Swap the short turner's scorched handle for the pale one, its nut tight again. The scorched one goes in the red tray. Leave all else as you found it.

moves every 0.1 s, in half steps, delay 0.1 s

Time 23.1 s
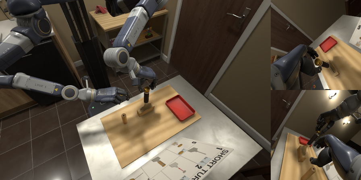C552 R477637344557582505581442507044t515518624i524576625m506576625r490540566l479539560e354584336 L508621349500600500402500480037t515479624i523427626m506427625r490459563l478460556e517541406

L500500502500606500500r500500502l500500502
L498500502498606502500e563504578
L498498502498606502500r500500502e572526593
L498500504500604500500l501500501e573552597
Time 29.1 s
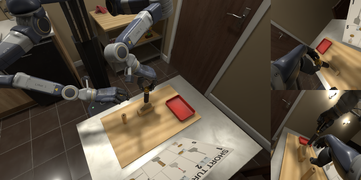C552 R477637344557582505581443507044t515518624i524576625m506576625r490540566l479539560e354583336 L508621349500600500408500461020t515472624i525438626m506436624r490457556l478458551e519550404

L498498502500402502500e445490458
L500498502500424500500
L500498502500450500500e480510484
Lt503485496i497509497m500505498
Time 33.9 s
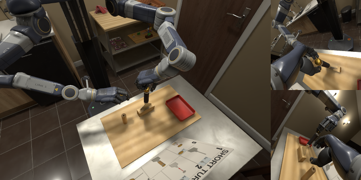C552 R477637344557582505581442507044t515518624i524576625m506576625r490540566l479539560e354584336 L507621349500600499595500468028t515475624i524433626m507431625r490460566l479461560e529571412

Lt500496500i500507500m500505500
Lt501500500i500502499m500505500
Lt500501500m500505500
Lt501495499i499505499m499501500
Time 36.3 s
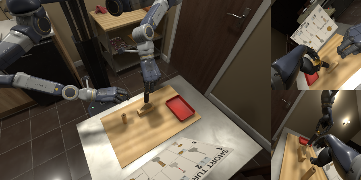C552 R477637344557582505582443508044t515518624i524577625m506576625r490540566l479539560e354583336 L507621349500600500457500590020t514472624i524438626m506437625r490457556l478458551e540551437

L500500500500400500500
L498498502500394500500e455502402
L498498502500390500500
L498498502502390500500e444520408
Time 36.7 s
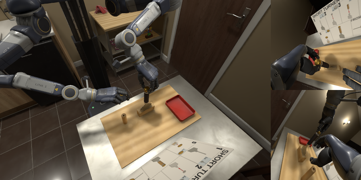C552 R477637344557582505582443507044t515518624i524577625m506576625r490540566l479539560e354584336 L508621349500600499406500534020t514472624i524438626m506437625r490457556l478458551e531552418

L496500502502392500500e439506418
L496500504502392500500e432480429
L498500504502392502500e429468439
L498498502500392502500e434478449
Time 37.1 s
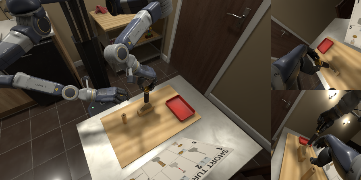C552 R477637344557582505581443507044t515518624i524577625m506576625r490540566l479539560e354583336 L508621349500600500411500455020t514472624i524438626m506437625r490457556l478458551e518549403

L498498500500408500500e452500461
L498498502500430500500e467508471
L500500504500458502500
Lt505486496i498510496m500505498
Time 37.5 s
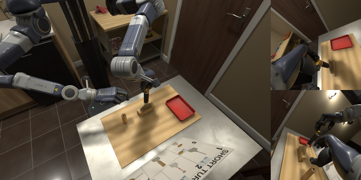C552 R477638344557582505581442507044t515518624i524577625m506576625r490540566l479539560e354584336 L507621349500600500447500415020t514472624i524438626m506437625r490457556l478458551e510549397

Lt505488497i498509497m500504499
hold
L498498502t503488498i498508498r500499500
Lt501495499i499504499m500502499
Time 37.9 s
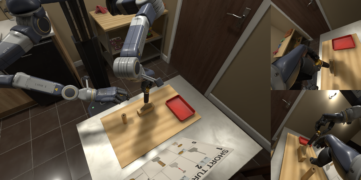C552 R477637344557582505581442507044t515518624i524577625m506576625r490540566l479539560e354584336 L507621349500600500447500415021t515473624i524437626m506437625r490457556l478458551e510549397

L500498502500502500500t499500500i500500499m500500499r500501500
Lt500502500i500499500m500498500r500501500
L500500502500504500500t500503500i500497500m500497500
L498500504500520500500t500504500i500496500m500496500e498488502
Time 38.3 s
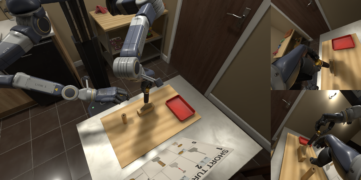C552 R477637344557582505581442507044t515518624i524577625m506576625r490540566l479539560e354584336 L507621349499600500445500416025t515475625i524435626m506434625r490458556l478458551e510549397

L498498504498540498500t500506500i500490499m500493500r500501502l500501501
L500498504498566498500t500503500i499490499r500502506l501502505
L500498502500590500500i500495500l501501504e519462530
L500498502500604500500l500500504
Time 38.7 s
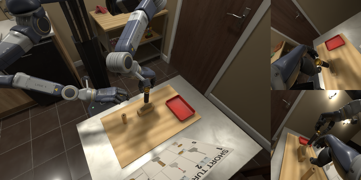C552 R477637344557582505581442507044t515518624i524577625m506576625r490540566l479539560e354584336 L507621349500600499413500451038t514479625i524425625m506428625r490460561l478460554e513542402

L500500504500606500500i500502500r500500502l500501504e544476552
L500500504500606500500r500500502l500501504e563502564
L500498504500606500500r500500502l501501503
L500500504500606500500r500500502e570516585
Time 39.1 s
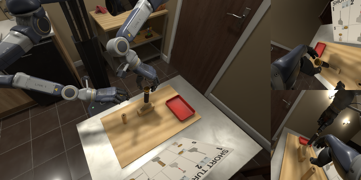C552 R477637344557582505581442507044t515518624i524577625m506576625r490540566l479539560e354584336 L507621349500600500404500529037t515479625i524427625m506427625r490460564l478461559e525539415

L498500502498606500500r500500502e572540593
L498498502498604500500r500500502e565544598
L500498502498600500500e550542593
L500500502500590502500
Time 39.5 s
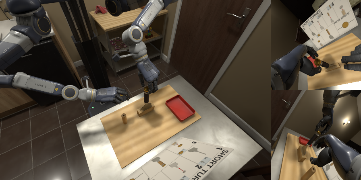C552 R477637344557582505581442507044t515518624i524577625m506576625r490540566l479539560e354584336 L507621349500600500454500589037t515479625i524427625m506427625r490460566l479461559e538547435

L500500502500578502500
L502500502498570500500
L502500500498568500500
L500498500498568502500
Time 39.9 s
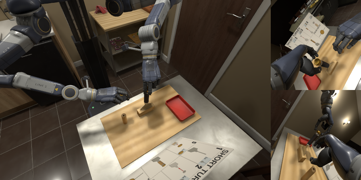C552 R477637344557582505581442507044t515518624i524577625m506576625r490540566l479539560e354584336 L507621349500600500508500600037t515479625i524427625m506427625r490460566l479461559e542553445

L500498502500566502500
L500500502500570500500e503566490
L498500502500580498500
L498500500500588498500e491552453
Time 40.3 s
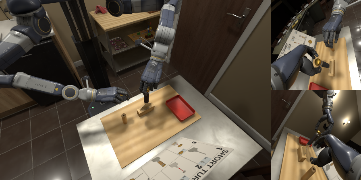C552 R477637344557582505582443508044t515518624i524577625m506576625r490540566l479539560e354584336 L508621349500600500558500581037t515479625i524427625m506427625r490460566l479461559e543567444

L498500500500596500500
L498498500500602500500e470524411
L498498502500606498500
L498502502500606498500e450486393
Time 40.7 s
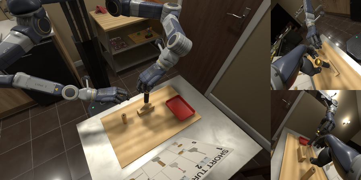C552 R477637344557582505581442507044t515518624i524577625m506576625r490540566l479539560e354583336 L508621349500600499598501520037t515479625i524427625m506427625r490460566l479461559e537573427

L496502502500590498500
L498496502500568498500
L500496504502540498500
hold
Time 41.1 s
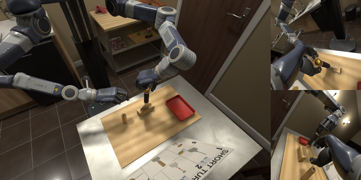C552 R477637344557582505581442507044t515518624i524577625m506576625r490540566l479539560e354583336 L507621349499600500595501468037t515479625i524427625m506427625r490460566l479461559e529571413

L500500504500502498500
L500500502
Lt500497500i500502500m500502500
Lt500494500i500505500m500504500
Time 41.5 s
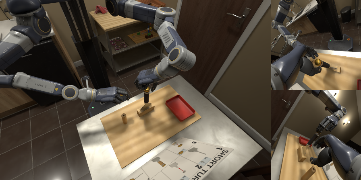C552 R477637344557582505581443507044t515518624i524577625m506576625r490540566l479539560e354584336 L508621349500600500595500467036t515479625i524427625m506428625r490460566l479461559e529570412

hold
Lt500495500i500505500m500504500
Lt500495500i500505500m500504500
Lt500495500i500505500m500504500
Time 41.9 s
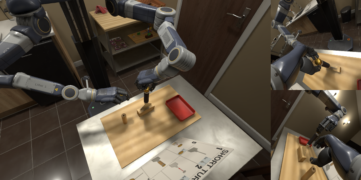C552 R477637344557582505581442507044t515518624i524577625m506576625r490540566l479539560e354584336 L507621349500600500595500467025t515473625i524433626m506433625r490460566l479461559e529570412

Lt501500500i500500499m500504500
Lt500501499i500500499m500504500
Lt501495499i499503500m501500500
Lt501487497i499506499m500502498r500500498l500500499
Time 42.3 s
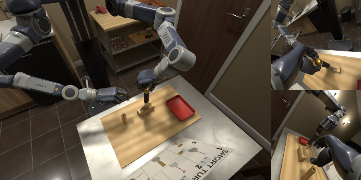C552 R477637344557582505581442507044t515518624i524577625m506576625r490540566l479539560e354584336 L507621349500600500595500467024t515473624i524434625m506436625r490460566l479461559e529570412

L498498504500498500500t501485497i499507499m500503498r500500497l501500497
L498500504500482500500i499507498m500505498
L498500502500458500500t501487497i499508498r500500497l501499497e524502534
L500500502500430500500r500500497l500500497
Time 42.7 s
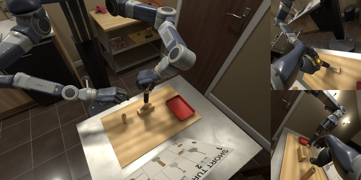C552 R477637344557582505581442507044t515518624i524577625m506576625r490540566l479539560e354584336 L507621349500600500598500482021t514471624i524434625m506435625r490460563l479461556e532571416

L500500504500406500500t503486496i499508498m500506498r500500497
L500500504498396500500t504484496i499509498r500500497l500500498e545506602
L498498502498394500500t505482495m499507498r500499497l500499498
L498498502498398502500i498509497e525476578
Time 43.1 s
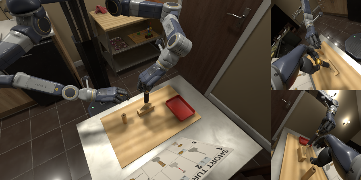C552 R477637344557582505581443508044t515518624i524577625m506576625r490540566l479539560e354584336 L508621349501600500584499554020t513470624i525435626m506435625r490460559l479460553e541571436

L496498500498406502500i498510497r500499498l500499498e514446559
L498500500498416500500
L498500502500426500500e498426518
L496498502500434500500r499499499l500499499
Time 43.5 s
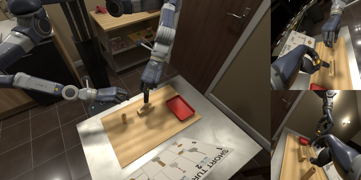C552 R477637344557582505581443507044t515518624i524577625m506576625r490540566l479539560e354583336 L508621349500600500536500593020t513470624i525435625m506436625r491459557l478459551e543558446

L496500502500436500500e491448491
L496500502500434502500e494488485
L498500502500430502500t505482495r500498499e495500476
L498500500500428500500
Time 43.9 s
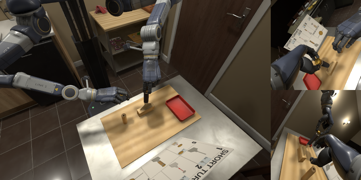C552 R477637344557582505581443508044t515518624i524577625m506576625r490540566l479539560e354584336 L507621349499600500487500599020t513470624i525435625m506436625r490458556l478458551e541551443

L498498500500420500500
L498498500500408500500e473490422
L498498500500400500500
L500498500502394500500e455500400
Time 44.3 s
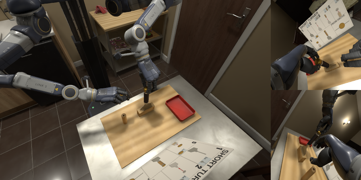C552 R477637344557582505582443507044t515518624i524577625m506576625r490540566l479539560e354584336 L507621349499600499429500571020t514470625i525435626m506436625r490457556l478458551e536549429

L500500500502390500500
L498498502502390500500e443520406
L496498504504390500500t506483495i497511497e443520418
L499500506504390500500e436498426
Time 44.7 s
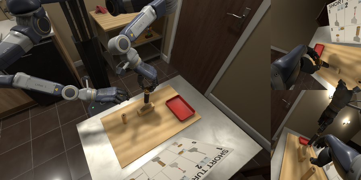C552 R477637344557582505581443507044t515518624i524577625m506576625r490540566l479539560e354584336 L508621349500600499400500497020t514470625i524435626m506436625r490457556l478458551e525552410

L499500506504390500500e429472437
L498498504502390500500e430474447
L498498502500406502500t503482494m500504498e450496461
L500498502500430502500
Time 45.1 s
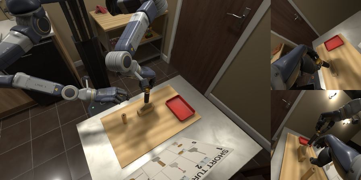C552 R477638344557582505581442507044t515518624i524577625m506576625r490540566l479539560e354584336 L507621349500600500432500427020t517470625i523434626m506437625r490457556l478458551e512548399

L500498504500456500500
L500498504500482500500t502483495i499512496
hold
hold
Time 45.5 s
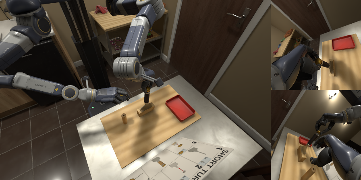C552 R477637344557582505581442507044t515518624i524577625m506576625r490540566l479539560e354584336 L508621349500600500447500415020t516470625i524434626m506436624r490457556l478458551e511550397

Lt502484495
Lt501492498i499506498m500502499
L500498504500502500500t500501500i499500500m500499500
L500498504500504500500t500501500i500498500m500498500
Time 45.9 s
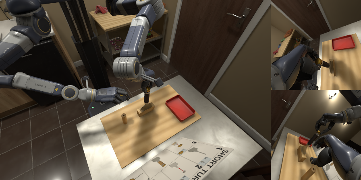C552 R477637344557582505581442507044t515518624i524577625m506576625r490540566l479539560e354584336 L507621349500600500447500415022t516471625i524434625m505436624r490457556l478458551e511550397

L500498504500508500500t500502500i500497500m500497500
L498500504500526500500t500503500i500496500m500496500
L500500502498548500500t500508500i500494500m500493501r500502502l500501502e505474511
L500498502498574500500t500508500i500496500r500501504l500501503
